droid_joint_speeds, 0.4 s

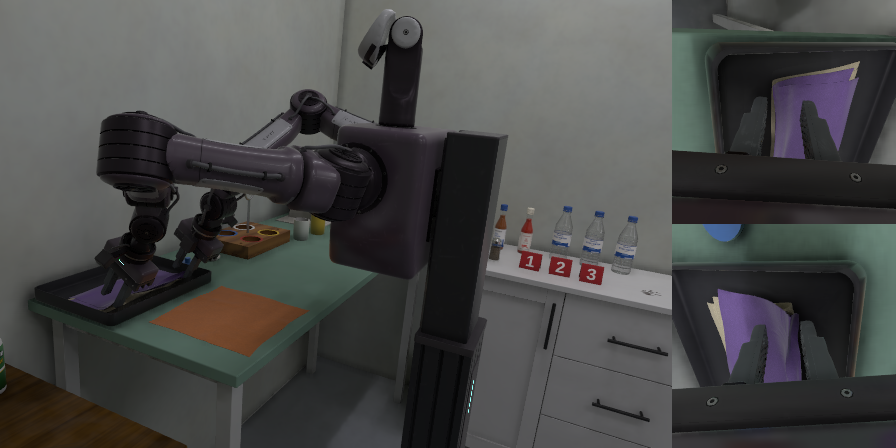R joints 111 -2 -125 90 -55 -10 92, 557 37 42, 50 0 -87, -87 0 -50, 28. L joints 107 56 -123 111 -50 -21 50, 555 251 42, 50 0 -87, 87 0 50, 29. Torso joints 711. Base. Camera -256 950 489, 39 -88 -25, -90 -43 8

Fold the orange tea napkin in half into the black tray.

[0.15, 0.10, 0.16, 0.19, -0.15, 0.13, 0.07, 0.70, 0.19, 0.07, 0.07, 0.18, -0.30, 0.12, 0.17, 0.69, 0.002, 0.000, 0.000, 0.000]
